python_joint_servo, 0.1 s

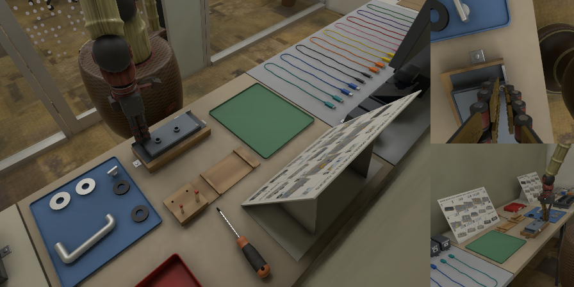R joints 39 -4 39 117 0 29 74, 329 -240 887, 0 0 -100, -92 38 0, 7. Torso joints 192. Base. Camera 826 -517 1479, -39 50 -77, 80 60 -1
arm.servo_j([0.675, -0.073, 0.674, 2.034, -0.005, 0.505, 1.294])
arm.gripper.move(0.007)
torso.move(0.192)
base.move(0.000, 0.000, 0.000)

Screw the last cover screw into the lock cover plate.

arm.servo_j([0.675, -0.072, 0.674, 2.032, 0.003, 0.499, 1.807])
arm.gripper.move(0.000)
